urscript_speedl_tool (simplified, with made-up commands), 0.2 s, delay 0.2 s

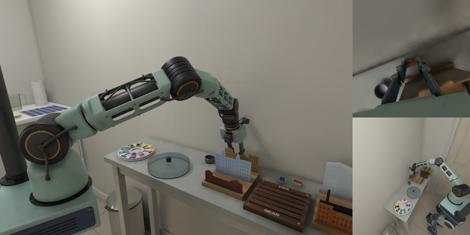R 265 473 899, 22 95 22, 71 0 -71, 33. Base. Camera 504, -1 28 96, 100 4 0

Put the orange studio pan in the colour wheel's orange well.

speedl(in_tool([0.019, -0.001, -0.056, 0.00, 0.00, 0.00]), a=5)
rq_move(204)
set_base([0.000, 0.000, 0.00])
